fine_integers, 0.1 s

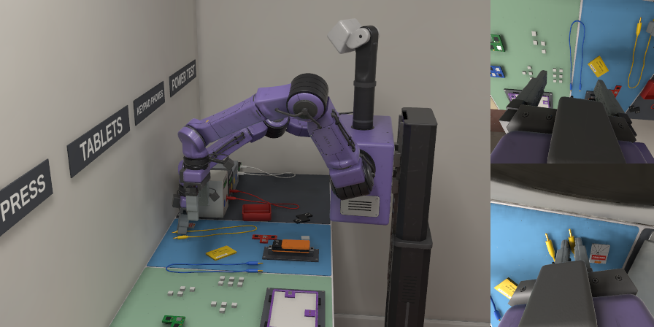R 616 68 15, 19 8 -98, 40 -91 0, 14. L 481 300 196, 0 0 -100, 0 -100 0, 94. Base. Camera 34 1687 814, 21 -92 -32, -98 -21 -2
61625,6753,1533,-30157,-6369,-3195,1380,48094,29957,19629,31413,0,8,9400,0,0,0

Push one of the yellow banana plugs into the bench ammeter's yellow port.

61640,6750,1506,-30159,-6373,-3197,21,48098,29954,19619,31415,-1,7,9400,1,0,0
